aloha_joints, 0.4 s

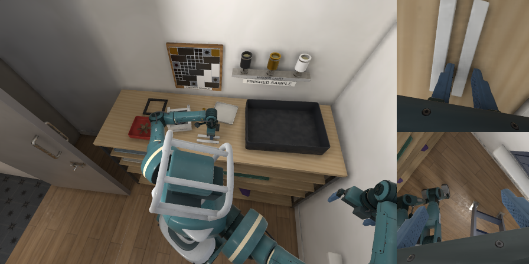R joints -2 115 17 100 118 -99 16, 362 -441 283, 0 0 -100, 0 -100 0, 110. L joints 58 54 -64 111 -107 97 -5, 422 245 19, 0 0 -100, 84 54 0, 27. Torso joints 380. Base. Camera -67 -175 1055, 37 41 -84, 66 -75 -7
[1.021, 0.937, -1.110, 1.935, -1.864, 1.685, -0.088, 0.24, -0.035, 2.014, 0.303, 1.737, 2.058, -1.734, 0.284, 1.00, 0.380, 0.000, 0.000, 0.000]

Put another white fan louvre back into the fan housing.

[1.010, 0.936, -1.116, 1.929, -1.875, 1.671, -0.093, 0.00, -0.036, 2.015, 0.303, 1.736, 2.058, -1.733, 0.284, 1.00, 0.380, 0.000, 0.000, 0.000]
